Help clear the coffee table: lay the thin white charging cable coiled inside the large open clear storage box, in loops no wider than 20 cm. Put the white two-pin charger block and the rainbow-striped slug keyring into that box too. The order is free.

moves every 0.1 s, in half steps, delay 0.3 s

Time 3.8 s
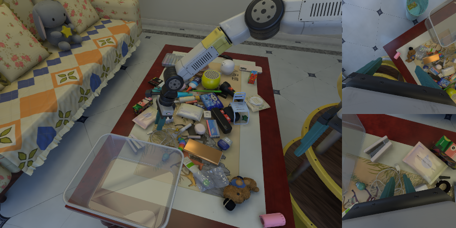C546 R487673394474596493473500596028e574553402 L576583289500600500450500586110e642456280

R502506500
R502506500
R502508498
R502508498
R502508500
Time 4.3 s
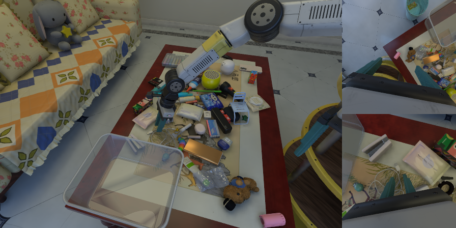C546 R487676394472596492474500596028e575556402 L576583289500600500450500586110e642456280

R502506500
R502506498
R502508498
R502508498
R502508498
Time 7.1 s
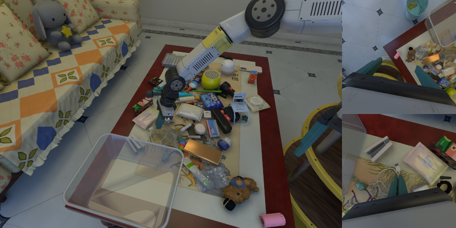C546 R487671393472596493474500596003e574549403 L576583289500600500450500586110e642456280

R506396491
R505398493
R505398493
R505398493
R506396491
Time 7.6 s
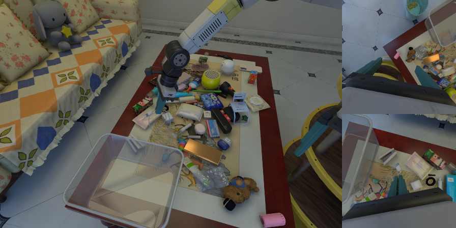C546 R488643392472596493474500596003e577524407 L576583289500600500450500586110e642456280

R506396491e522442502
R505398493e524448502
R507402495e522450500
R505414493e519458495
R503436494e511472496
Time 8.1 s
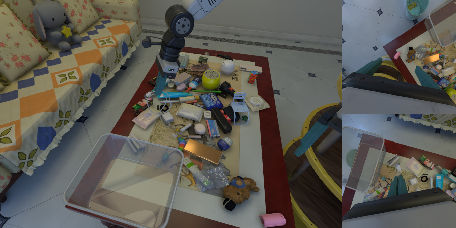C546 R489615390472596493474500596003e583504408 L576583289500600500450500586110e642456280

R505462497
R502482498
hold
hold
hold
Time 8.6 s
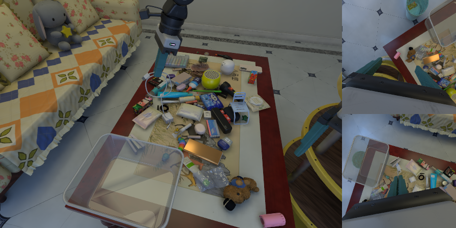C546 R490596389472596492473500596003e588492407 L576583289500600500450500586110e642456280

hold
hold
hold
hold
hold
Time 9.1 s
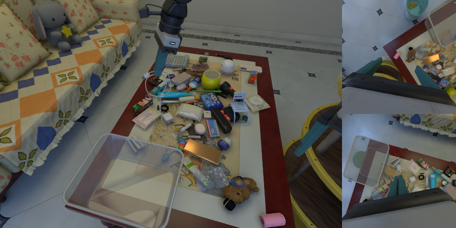C546 R490595388472596492473500596003e588492407 L576583289500600500450500586110e642456280

hold
hold
hold
hold
hold
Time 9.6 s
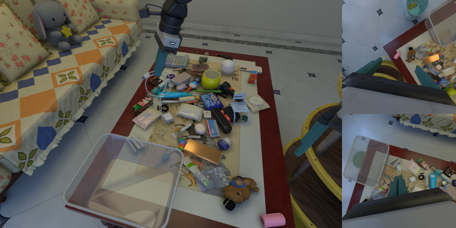C546 R490595388472596492473500596003e588492407 L576583289500600500450500586110e642456280

hold
hold
hold
hold
hold
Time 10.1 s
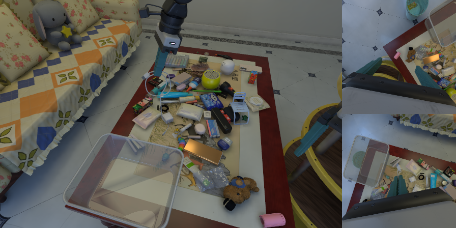C546 R490595388472596492473500596003e588492407 L576583289500600500450500586110e642456280

hold
hold
hold
hold
hold
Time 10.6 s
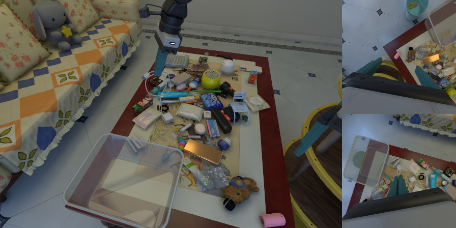C546 R490595388472596492473500596003e588492407 L576583289500600500450500586110e642456280

hold
R503482496496510501500
R501464494492522501500
R499446492486534500500
R498434489482544499500
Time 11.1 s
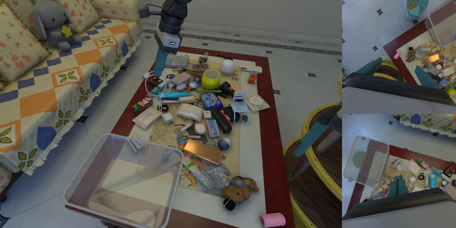C546 R490595388472596492473500596003e588492407 L576583289500600500450500586110e642456280

R498426487482546499500
R498426486482546499500
R498428487480548499500e513474486
R496428487480548499500e511476486
R496430487482546499500e510474479
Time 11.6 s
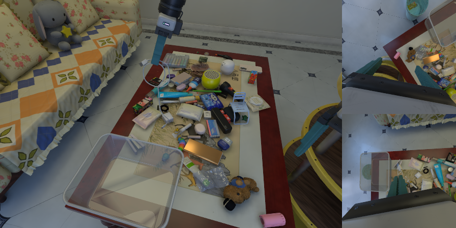C546 R489581386469595490507513599003e591484404 L576583289500600500450500586110e642456280

R495436481482546499500e506474475
R492444474482548499500e503480474
R489450468482546499500e499482471
R488460463482546499500
R486468455480548499500
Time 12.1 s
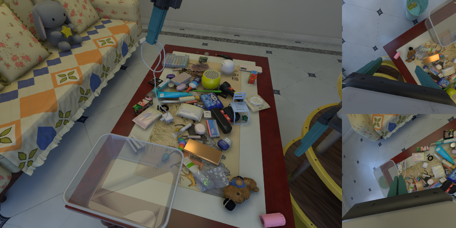C546 R487562382466593487550529582003e596475399 L576583289500600500450500586110e642456280

R483476448482548501500
R481482446482546501500
R480488440482546499500
R477496435482548499500
R477500433482548499500
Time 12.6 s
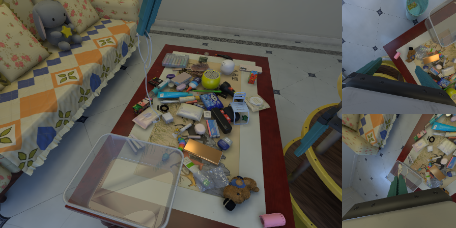C546 R482552371461591488580540545003e595470389 L576583289500600500450500586110e642456280

R477506433482548501500
R477524435482546501500
R480548442484542499500e467526458
R489574459490530500500e466532472
R496590479494514501500e469534482
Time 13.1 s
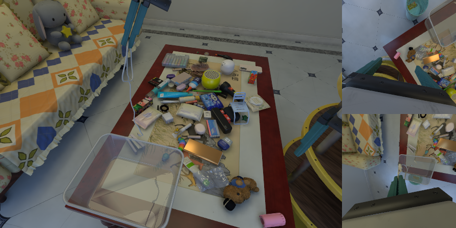C546 R475552353457590490590543497003e590470375 L576583289500600500450500586110e642456280

R501598492496506501500e469538491
R502602498e468542494
R504600499e467546492
R504594499e469546493
R502574498
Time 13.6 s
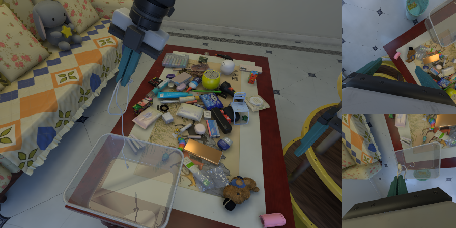C546 R472574344456589492587541472003e581478368 L576583289500600500450500586110e642456280

R502550500
R504522501
hold
hold
hold
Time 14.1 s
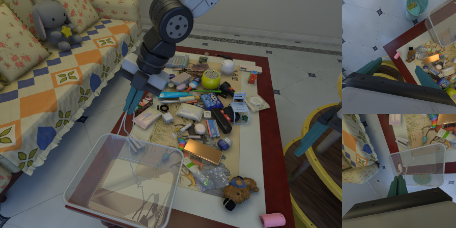C546 R472597344455589492587541472003e575488367 L576583289500600500450500586110e642456280

hold
hold
R499506492508484501500
R495516481518466503500
R493526472526450504500
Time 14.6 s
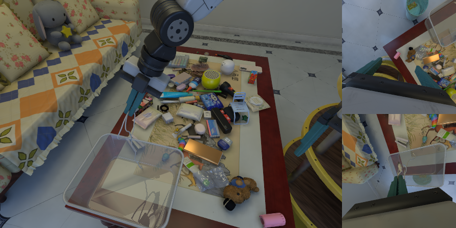C546 R472598344455589492587541472003e575488367 L576583289500600500450500586110e642456280

R492532466532436506500
R493534470535432508500
R495534473535430508500
R499532473535430506500e481544505
R498532477535430506500e483544507
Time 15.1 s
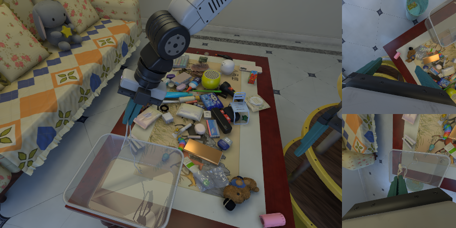C546 R470603339456589492588545513003e571494365 L576583289500600500450500586110e642456280

R499532482533430506500
R503532484533430506500
R506530491535430508500
R507528493535430508500
R509526493535432506500
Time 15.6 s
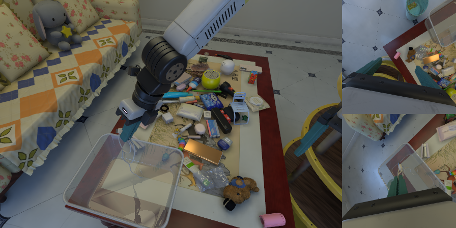C546 R469614332456589492553533578003e567504366 L576583289500600500450500586110e642456280

R511526498535432506500
R512524502535430506500
R511524504535430506500e495530519
R513524504535430506500
R513522504533430506500
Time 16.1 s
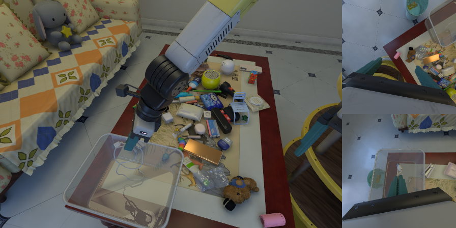C546 R470622330455589493490503599003e566510367 L576583289500600500450500586110e642456280

R513522504535430506500
R513524506535430506500
R515524507535430506500
R517524507535430506500
R517526507535430506500e498524512
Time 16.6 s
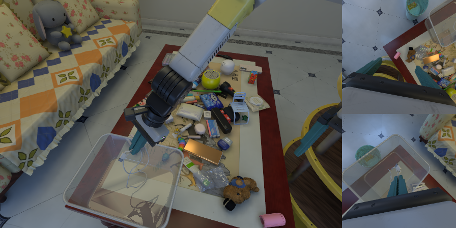C546 R473629332455589492431471566003e565515371 L576583289500600500450500586110e642456280

R515530507535432506500e498528512
R513538506535432506500
R514546500533432506500
R511552496529438507500
R506556489525448506500
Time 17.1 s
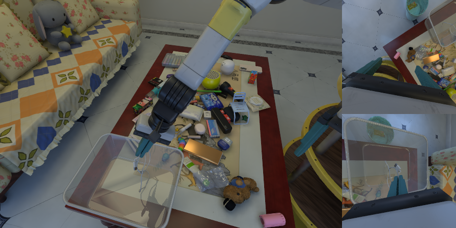C546 R476637334455589492411455497003e564519374 L576583289500600500450500586110e642456280

R501558480522458504500
R498558475518466503500
R493554470513472504500
R488550465511476504500
R486548465510482502500
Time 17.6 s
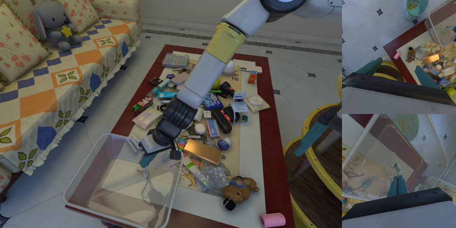C546 R478653332456589492430460440003e562530370 L576583289500600500450500586110e642456280

R482546462508486501500
R481544460506488503500
R479540458504492503500
R480534464504496503500
R485528471502498502500
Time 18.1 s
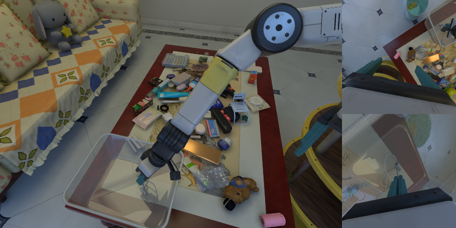C546 R474668323456590492446467423003e562549361 L576583289500600500450500586110e642456280

R495514485
R501502494
hold
hold
R504496501
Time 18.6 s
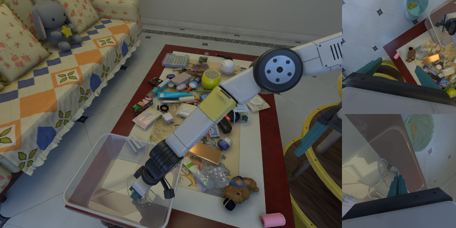C546 R469677314456589492450468420003e566566349 L576583289500600500450500586110e642456280

hold
hold
hold
R504496501500500500517
hold
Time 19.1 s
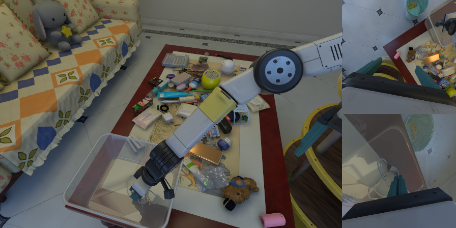C546 R469677314455589492450468420003e566566349 L576583289500600500450500586110e642456280

hold
hold
hold
hold
hold
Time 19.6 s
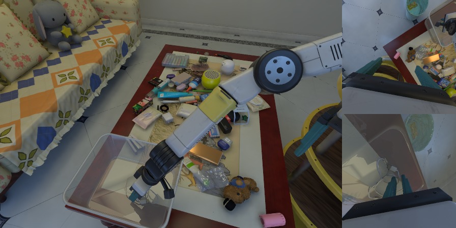C546 R469677314455589492450468420020e566566349 L576583289500600500450500586110e642456280

hold
hold
hold
hold
hold
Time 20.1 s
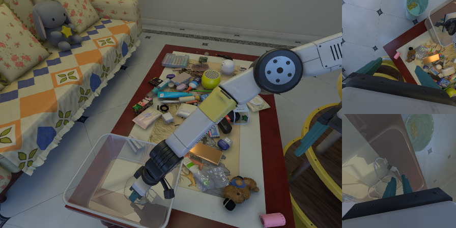C546 R469677314455589492450468420020e566566349 L576583289500600500450500586110e642456280

hold
hold
R514476500
R524456502e480434533
R528442505e482420535
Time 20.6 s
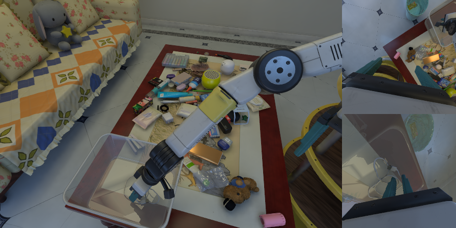C546 R469677314455589492450468420020e566566349 L576583289500600500450500586110e642456280

R530438503
R522420504
R513404504
R508396510500506498500
R509398518499516496505e504422523
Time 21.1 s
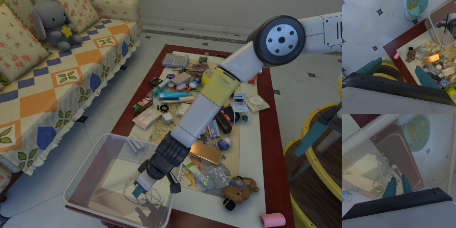C546 R474666315455589492450468420020e562548356 L576583289500600500450500586110e642456280

R513418541495536493500e506438523
R517444566493556493508e507454517
R519472578493566491500
R521488579492570488509
R523496579492570490500
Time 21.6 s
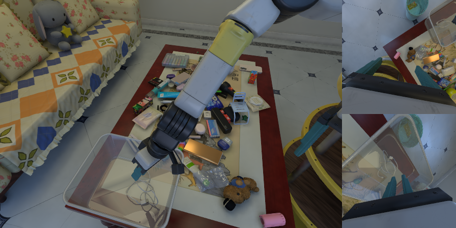C546 R477641320456590497438468428020e562524362 L576583289500600500450500586110e642456280

R523498579493568491504
R525498577494568489500
R525498575493568491504e498520522
R523500575493568491500
R523500575492568490503
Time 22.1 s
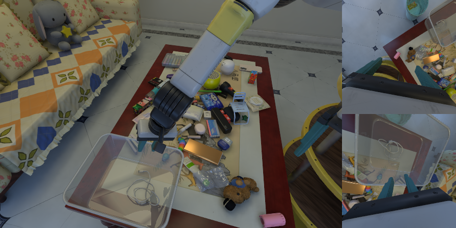C546 R482638342469594515406471484036e563519366 L576583289500600500450500586110e642456280

R523498575490568496500
R522498573492568501504
R520496572491568505500
R520498572491568507504
R520498572491566507500
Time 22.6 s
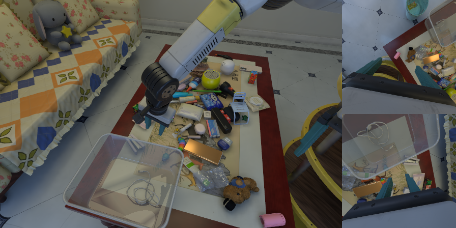C546 R488638363489597521415480548043e564522374 L576583289500600500450500586110e642456280

R520498571491566507503e512506545
R520500571491568507500
R518504570491568507503
R517510566490568508500
R516520560490568508500
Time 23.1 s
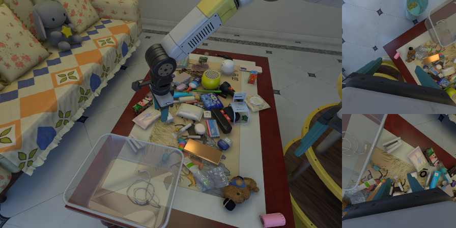C546 R492638383496598517463483591054e567521385 L576583289500600500450500586110e642456280

R515532555492568509500
R513544551496566510503
R511556544498566512500
R510570538498566512500e499558508
R507580532500564510500e496572499
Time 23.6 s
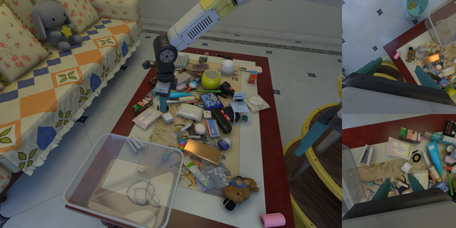C546 R496643401498600510529491595057e570524395 L576583289500600500450500586110e642456280

R506584523500560510500
R505568515502546511500
R504548511503532507500
R501522504501518504500
R502506500
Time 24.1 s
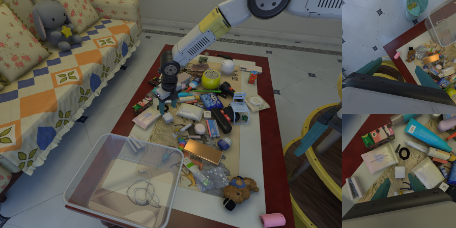C546 R498664411495599510580498560060e569540395 L576583289500600500450500586110e642456280

hold
hold
hold
hold
hold
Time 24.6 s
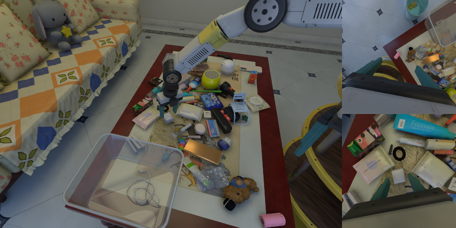C546 R499671413493599512588500547060e569545394 L576583289500600500450500586110e642456280

R500496500
hold
R502498498
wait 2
R502508500
R502520500
R502528498
R502530498
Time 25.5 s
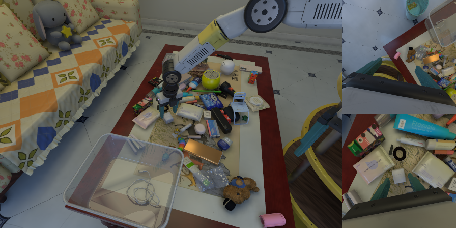C546 R498671413493599512588500547060e569546394 L576583289500600500450500586110e642456280

R502528498
R502522500
R502510500
hold
hold
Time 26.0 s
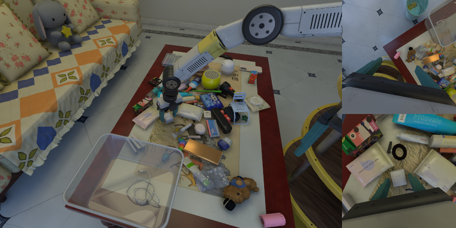C546 R498679413494599512588500547060e570555392 L576583289500600500450500586110e642456280

R502498498500500500460
R502498498500500500460
R504496499500500500460
R504496501500500500460
R502496500500500500490
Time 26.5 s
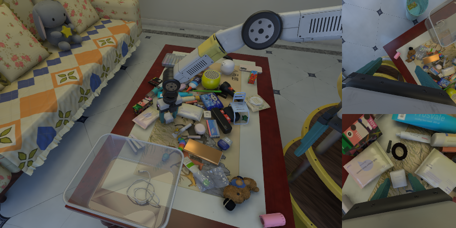C546 R498680413494599512588500547060e570557391 L576583289500600500450500586110e642456280

R502496498500500500490
R502488498500500500490
R502472500
R502450500
R502428498
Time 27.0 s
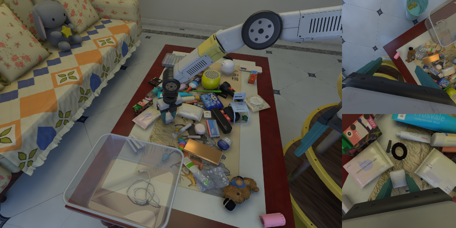C546 R498680413494599512588500547043e570557391 L576583289500600500450500586110e642456280

R502416498
R502412498e502422514
R502422500
R502440500
R502464498
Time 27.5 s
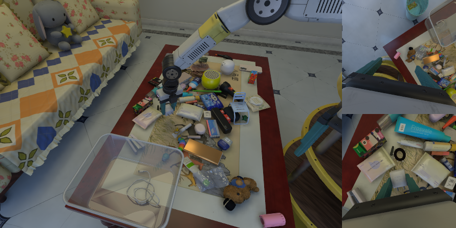C546 R498664413493599512588500547043e569540394 L576583289500600500450500586110e642456280

R502484498
hold
hold
R502476490500496502500
R500452478500490502500
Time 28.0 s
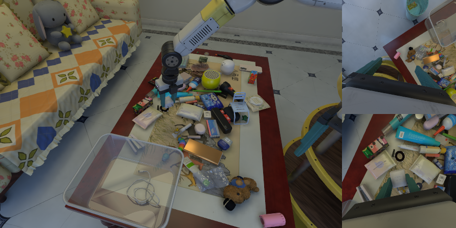C546 R498653413494599512588500547043e570528396 L576583289500600500450500586110e642456280

R497432459500482500500
R497428438500478498500
R496438420500476500500
R494456406500476500500
R493476399500476498500e489484458
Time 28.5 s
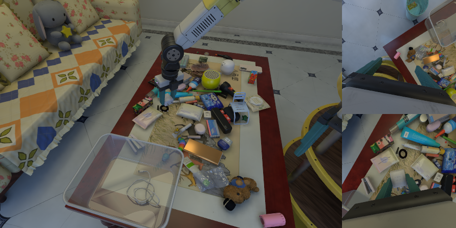C546 R497642406492599511583500556043e571519394 L576583289500600500450500586110e642456280

R492490395500478500500e487498457
R492496395500480500500
R492496393500478500500
R492498393500478500500
R494498395500478500500
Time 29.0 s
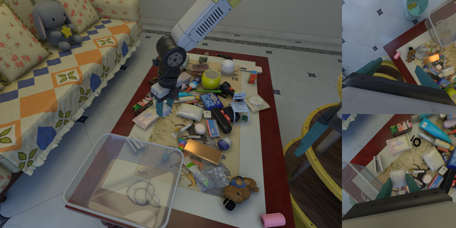C546 R495634379490599510568500573043e569509384 L576583289500600500450500586110e642456280

R492496395500478502500
R492498395498480502500
R494504395498480500500
R493512399500480500500e487538449
R495538414500482502500
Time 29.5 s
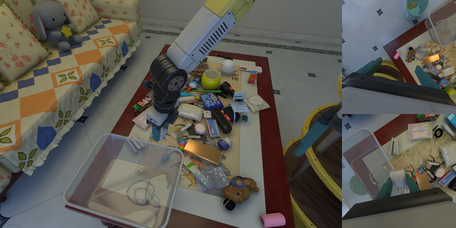C546 R492634350488599507552500586043e566510368 L576583289500600500450500586110e642456280

R497566435500486502500
R498588463
R500598488
R502602498
R502600500
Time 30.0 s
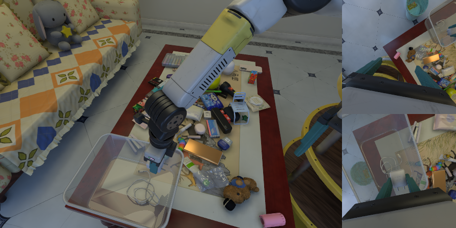C546 R491646327488599505537500593043e562521355 L576583289500600500450500586110e642456280

R502588502
R502572502
R502550500
R502530500500500500514
R502512500
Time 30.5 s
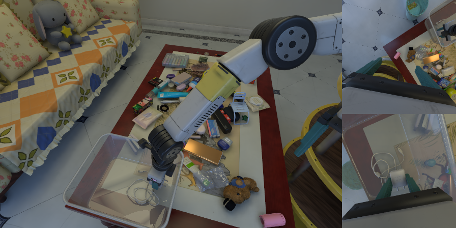C546 R491673326488599505537500593043e562547349 L576583289500600500450500586110e642456280

hold
hold
hold
hold
R502472500
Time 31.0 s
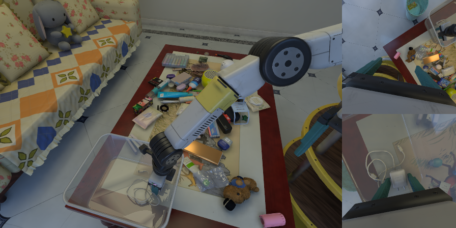C546 R490679326488599505537500593057e564556347 L576583289500600500450500586110e642456280

R502444500e489448514
R502414500e488420520
R504398501e491408519
R503390505500502500500e497404518
R510392514500504500495e502406521
R521408540500514498500
